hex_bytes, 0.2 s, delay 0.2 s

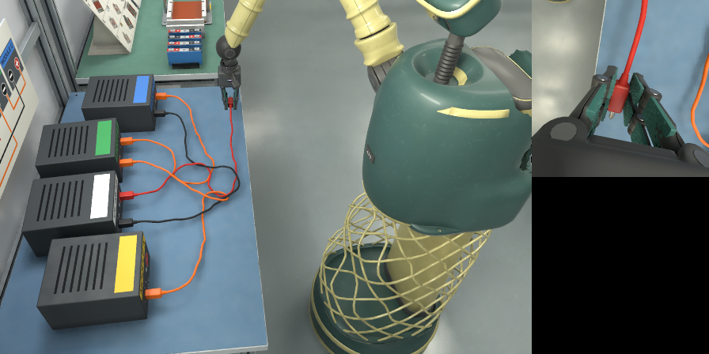R -110 1048 1398, 0 100 0, -100 0 -6, 20. Camera 1978, 2 72 69, 100 -2 0

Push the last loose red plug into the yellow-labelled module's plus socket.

99C8697638148016FDFFE
